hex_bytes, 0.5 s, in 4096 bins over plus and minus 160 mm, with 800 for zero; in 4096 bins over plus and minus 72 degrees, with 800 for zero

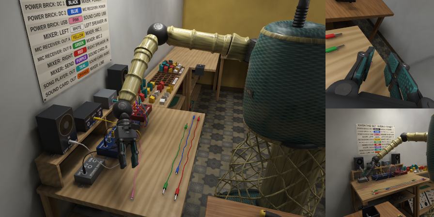R -122 627 737, 19 58 -79, -90 -21 -38, 34. Base. Camera 762, 1 46 89, 100 -2 0

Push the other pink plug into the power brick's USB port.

6DE745A7C687907A29B24800800801
